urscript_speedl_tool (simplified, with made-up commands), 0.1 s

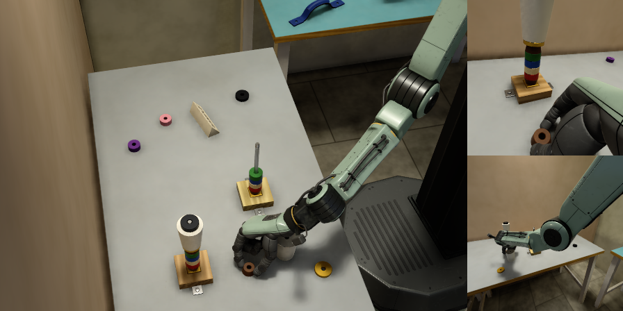R 49 1407 824, -22 89 -39, -87 0 49, 12, tips 20 34 148, 21 77 150, 8 52 84, -13 49 74. Camera 2228, 1 77 64, 100 -1 0

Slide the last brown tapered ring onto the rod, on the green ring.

speedl(in_tool([0.049, 0.010, -0.157, 0.07, 0.01, -0.08]), a=5)
rq_move(255)
set_thumb([-0.002, -0.024, 0.015])
set_index([-0.005, 0.033, 0.015])
set_middle([0.000, 0.003, -0.014])
set_ring([0.000, 0.010, -0.011])
